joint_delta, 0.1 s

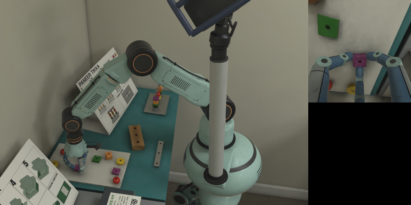R joints -34 42 89 -7 42 -46, 444 314 27, 0 0 -100, 9 100 0, 32, tips 0 -25 147, 21 13 147, -20 11 146. Torso joints 269. Base. Camera -152 996 978, 30 -76 -58, -92 -39 4

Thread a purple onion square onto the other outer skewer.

R500493501501505499485t500507498i491494496m507496497 B500500500
